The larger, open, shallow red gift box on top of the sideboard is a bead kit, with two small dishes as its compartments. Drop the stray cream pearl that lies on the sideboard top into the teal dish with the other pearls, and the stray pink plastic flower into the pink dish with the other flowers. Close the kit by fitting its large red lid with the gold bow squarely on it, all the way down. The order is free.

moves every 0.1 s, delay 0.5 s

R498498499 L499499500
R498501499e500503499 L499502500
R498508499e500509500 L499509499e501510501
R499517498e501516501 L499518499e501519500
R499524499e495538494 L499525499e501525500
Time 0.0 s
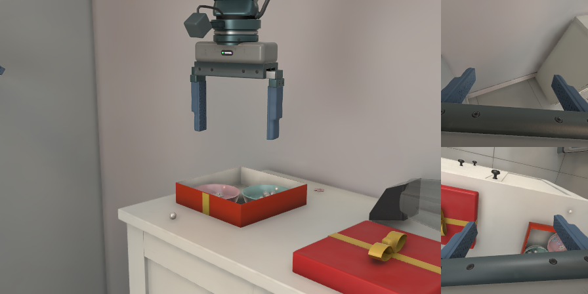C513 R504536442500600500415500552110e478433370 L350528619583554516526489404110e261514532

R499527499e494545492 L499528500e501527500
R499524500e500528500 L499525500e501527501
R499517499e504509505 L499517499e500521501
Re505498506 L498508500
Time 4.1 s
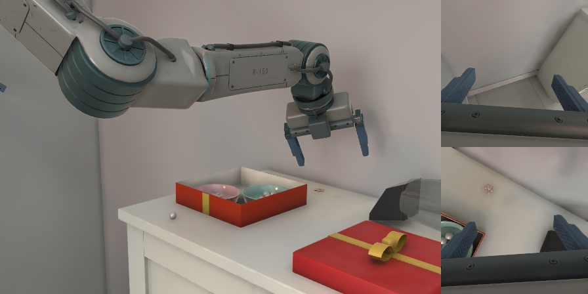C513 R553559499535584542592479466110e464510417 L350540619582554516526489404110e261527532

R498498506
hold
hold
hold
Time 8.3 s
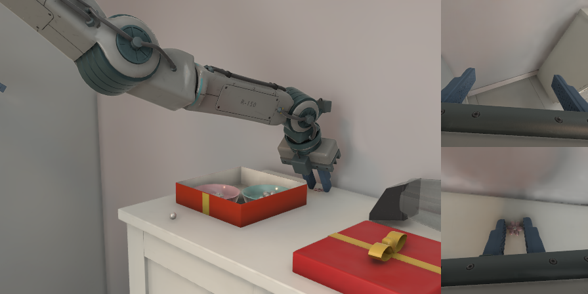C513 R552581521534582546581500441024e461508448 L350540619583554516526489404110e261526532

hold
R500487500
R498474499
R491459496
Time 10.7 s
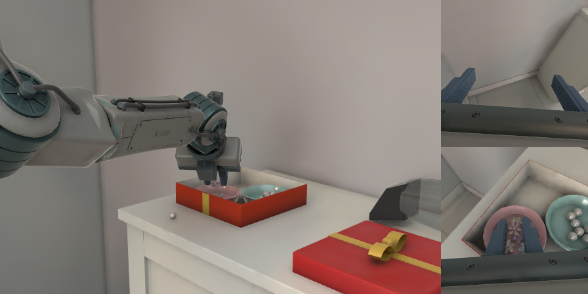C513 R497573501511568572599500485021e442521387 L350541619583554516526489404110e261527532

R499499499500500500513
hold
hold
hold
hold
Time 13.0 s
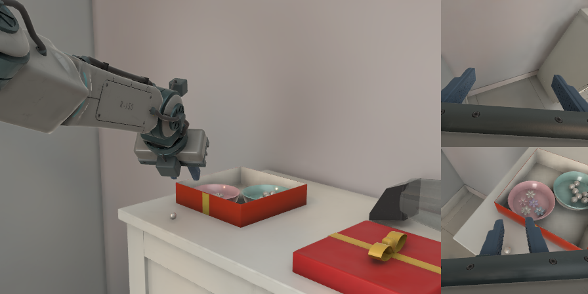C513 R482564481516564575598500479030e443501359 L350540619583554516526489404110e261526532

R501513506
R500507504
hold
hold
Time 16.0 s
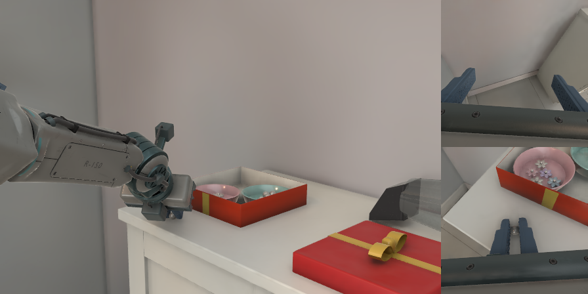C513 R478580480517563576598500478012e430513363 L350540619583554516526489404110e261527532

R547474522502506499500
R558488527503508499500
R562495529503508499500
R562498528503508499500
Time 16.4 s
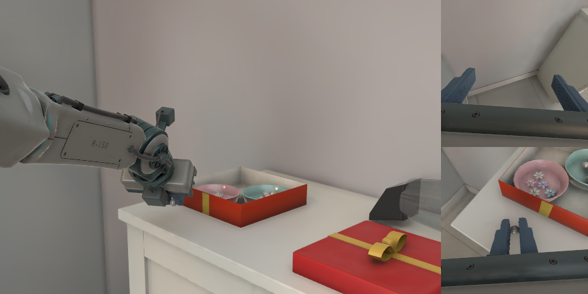C513 R479572480517563576598500478012e434509360 L350540619583554516526489404110e261527532

R560500528503507499500
R554502525502507499500
R546506521502506499500
R534513515501505499500
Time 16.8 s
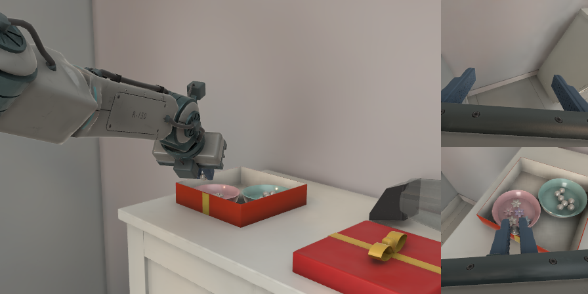C513 R495564487522561576596500472012e444506365 L350540619583554516526489404110e261527532

R522519510
R511523505
R504522502
R501516500
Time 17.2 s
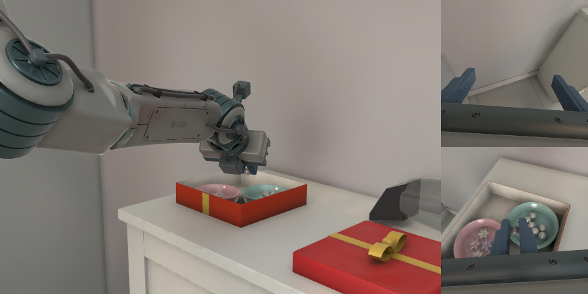C513 R515564496528559576594500465012e447514380 L350540619583554516526489404110e261527532

hold
hold
R499499499
hold
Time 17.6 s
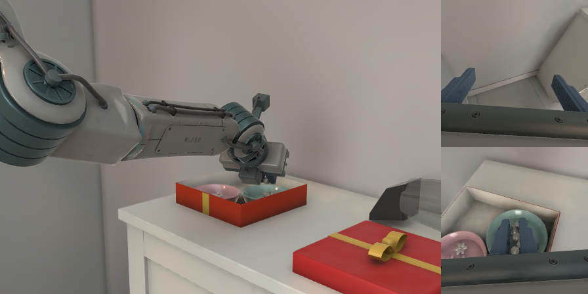C513 R523571500531558575592500462012e447519391 L350541619583554516526489404110e261527532

hold
R499498499500500500513
hold
hold
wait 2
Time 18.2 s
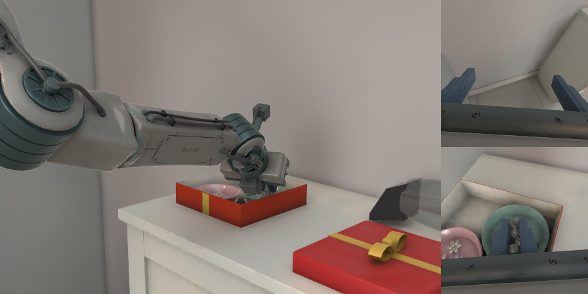C513 R523574500531558575592500462012e446521394 L350540619583554516526489404110e261527532

hold
hold
hold
hold
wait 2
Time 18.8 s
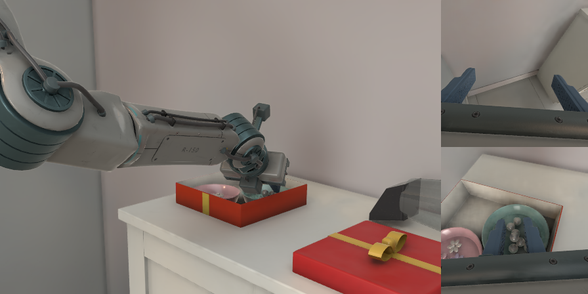C513 R523574500531558575592500462025e446521393 L350540619583554516526489404110e261527532

R499487497500500500515
R500477492
R506471476499502500500
R514474459498504501500
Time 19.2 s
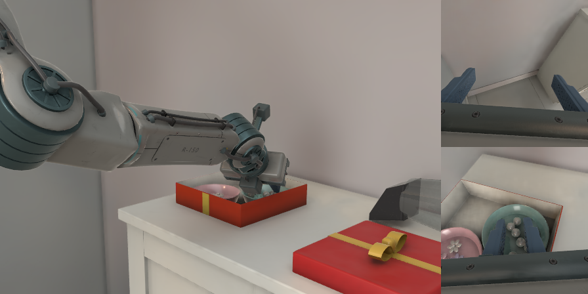C513 R523574500531558575592500462025e446521393 L350540619583554516526489404110e261527532

R521481444497505502500
R525487437496506502500
R527492434496507503500
R528493434496507503500
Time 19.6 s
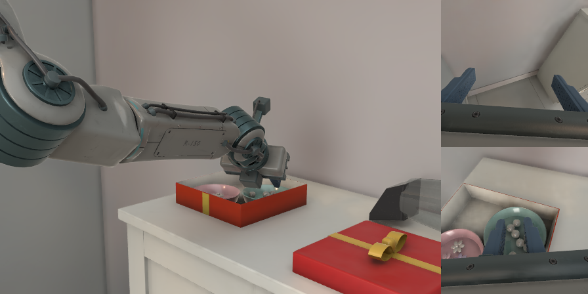C513 R523570498531558575592500461025e447519391 L350541619583554516526489404110e261527532

R528494434496507502500
R528493434496507502500
R528494434495507502500
R528493434495507502500
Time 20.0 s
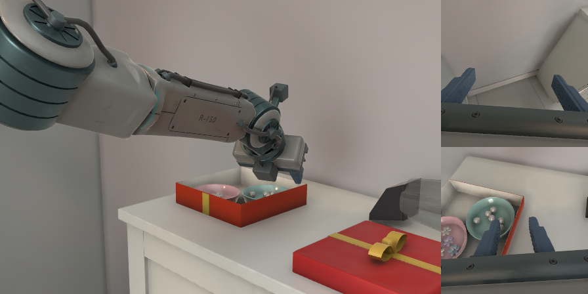C513 R530564480535561571590500456040e453507377 L350540619583554516526489404110e261526532

R527493434495507502500
R527493434496507503500
R526494436496507503500
R525496441496507502500
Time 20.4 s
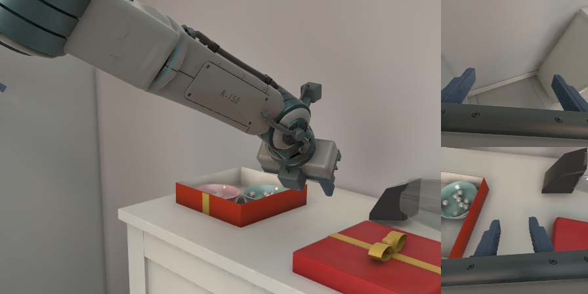C513 R539563458538566565586501449040e460489366 L350540619583554516526489404110e261526532

R519502457497505501500
R513507473
R505508488
R501504495
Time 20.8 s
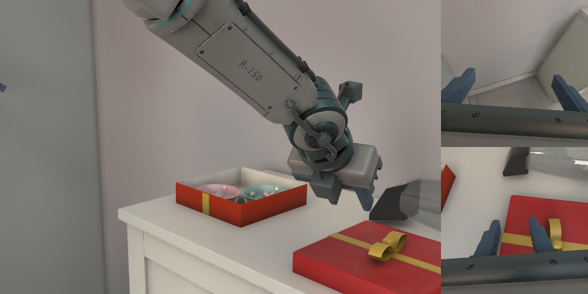C513 R549561436541570558582501442040e465472361 L350540619583554516526489404110e261527532

hold
hold
hold
hold
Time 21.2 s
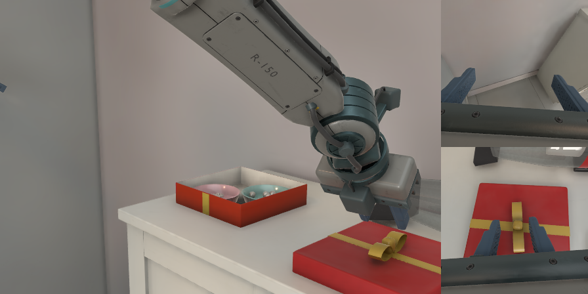C513 R555563422543573554578500438040e467468360 L350540619583554516526489404110e261527532

hold
hold
R498497500
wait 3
R501506502500501500500
R503513505
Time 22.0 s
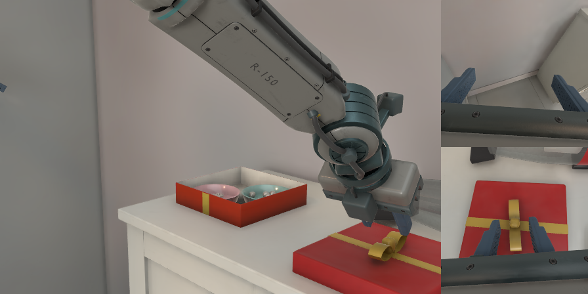C513 R556564422543573554578500438040e466471360 L350540619583554516526489404110e261527532

R505518507500502500500
R504518507
R503515506
R502512504
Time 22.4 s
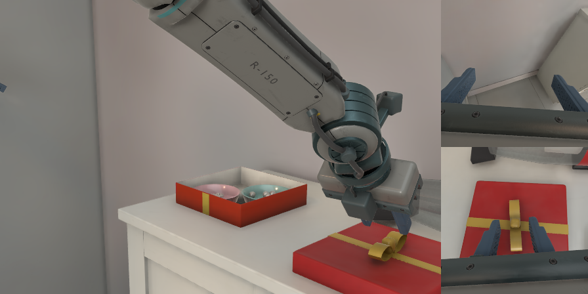C513 R556563422543573554578500438040e466470360 L350540619583554516526489404110e261527532

R501506502
R500502501
hold
hold
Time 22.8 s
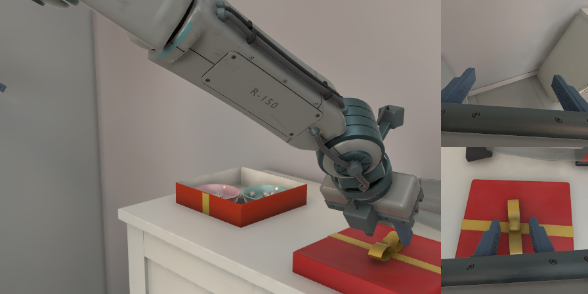C513 R557569424543573553577500437040e463481363 L350540619582554516526489404110e261527532

hold
R498498500500500500497
hold
hold
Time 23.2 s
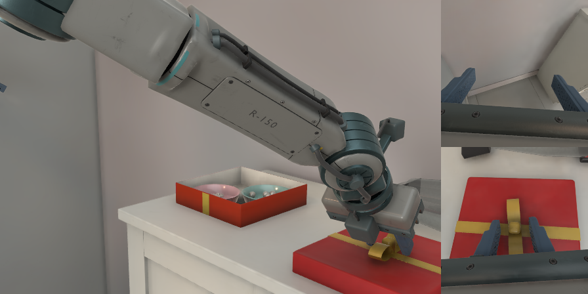C513 R558572425543573553577500436040e462486366 L350540619583554516526489404110e261526532

R499498499
R499498499500500500497
hold
R499498500500500500497
hold
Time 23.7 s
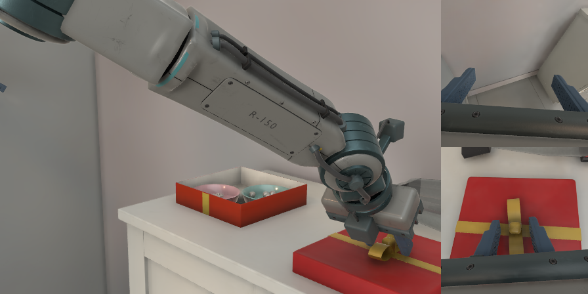C513 R558572425543573553577500436037e462486366 L350540619583554516526489404110e261526532

R499498500500500500497
hold
R499498499500500500497
hold
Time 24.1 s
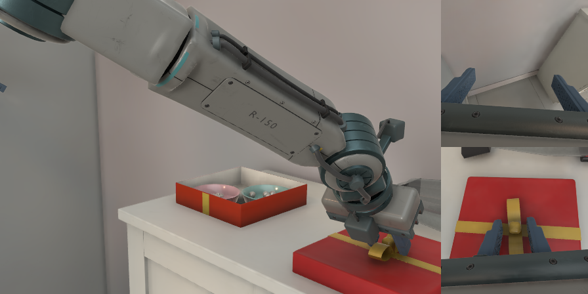C513 R558572425543573553577500436031e462486366 L350540619583554516526489404110e261527532

R498498499500500500497
hold
R498498500500500500497
R499498500
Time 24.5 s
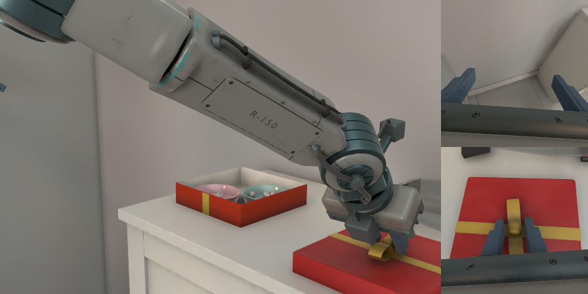C513 R558572425543573553577500436025e462486366 L350540619583554516526489404110e261527532

R499498500500500499497
hold
R499498499500500500497
hold
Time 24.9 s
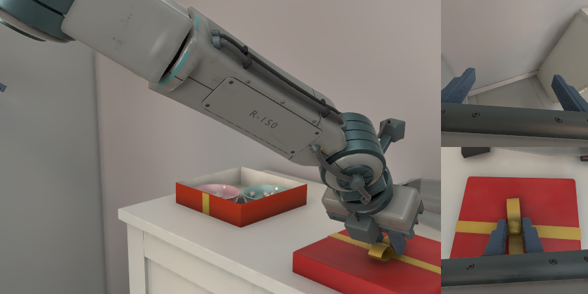C513 R558572425543573553577500436019e462486366 L350540619583554516526489404110e261527532

hold
R499498500500500500497
hold
hold
